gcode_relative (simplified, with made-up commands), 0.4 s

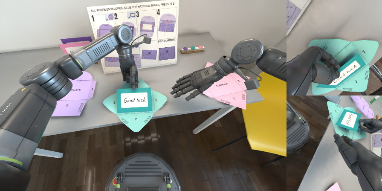R 426 -237 60, 0 -17 -99, -2 99 -17, 30, tips 56 103 75, 27 144 97, 5 154 102, -18 145 97, -40 123 85. L 471 42 50, -90 -9 -43, -44 11 89, 1, tips 15 -38 125, 24 -55 126, 6 -53 123, -10 -43 56, -22 -41 51. Base. Head 0 49. Camera 148 -2 494, 53 0 -85, 0 -100 0

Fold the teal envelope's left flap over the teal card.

T1 G91 G1 X0.0 Y0.0 Z0.0 A0.0 B0.0 C0.0 S29.9
T2 G91 G1 X0.0 Y0.0 Z0.0 A0.0 B0.0 C0.0 S14.8
T2 M100 (thumb) 0.2 6.7 0.2
T2 M100 (index) 0.0 -6.2 -0.1
T2 M100 (middle) 0.0 -6.2 0.9
T2 M100 (ring) 0.1 1.9 5.9
T2 M100 (little) -0.3 0.7 4.0
